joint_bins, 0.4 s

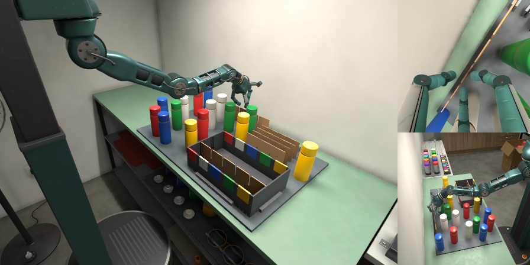R joints 10 54 46 12 -41 166, 779 -100 139, 35 0 -94, -94 2 -35, 34, tips 0 -26 151, 21 12 151, -22 13 151. Torso joints 616. Base. Camera -131 -784 632, 56 65 -52, 76 -65 0

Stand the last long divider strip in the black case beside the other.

128 128 124 129 132 127 66 128 128 129 130 129 129 127 128 129 128 128 128 128
